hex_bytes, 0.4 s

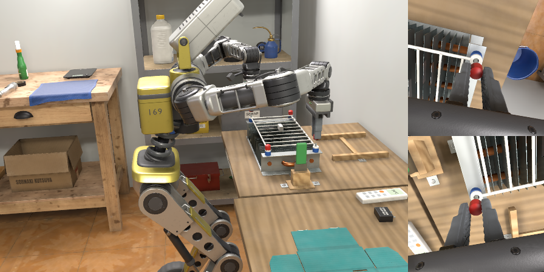R 344 523 1341, 0 100 0, -5 0 100, 17. L 165 524 1673, 1 100 1, -6 -1 100, 16. Base. Camera 654, -2 36 93, 100 5 0

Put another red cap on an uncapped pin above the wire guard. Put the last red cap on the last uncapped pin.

7F97F9838800800800FFF8097FE826800800800FFF800800800
